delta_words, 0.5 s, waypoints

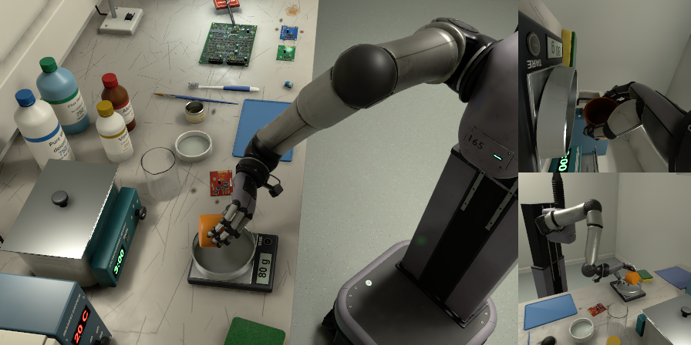R -79 725 463, -72 49 -50, 25 -49 -84, 52, tips 14 6 105, 18 70 105, 4 72 105, -10 71 102. Camera 1671, 0 77 64, 100 0 0

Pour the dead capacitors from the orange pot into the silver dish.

R right 8 down 4 away 2 tipaway 6 ccw 6 tipleft 17 close 14t500515499i499493499m500495499r500497500
